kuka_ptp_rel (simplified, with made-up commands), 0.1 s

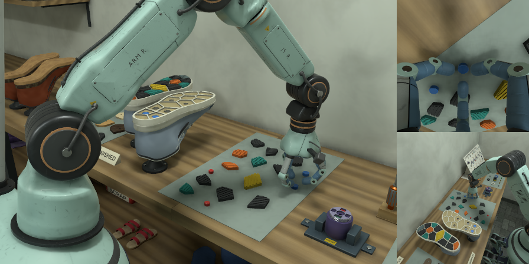R joints 20 32 96 5 43 -143, 469 -177 16, -1 0 -100, -50 87 1, 27, tips 0 -22 132, 19 11 133, -19 11 133. Torso joints 184. Base. Camera -301 -620 542, 63 66 -41, 72 -70 0

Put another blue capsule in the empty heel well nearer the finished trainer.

PTP_REL {A1 -0.01, A2 0.30, A3 -0.04, A4 0.02, A5 -0.25, A6 -0.03}
GRIP(27.5)
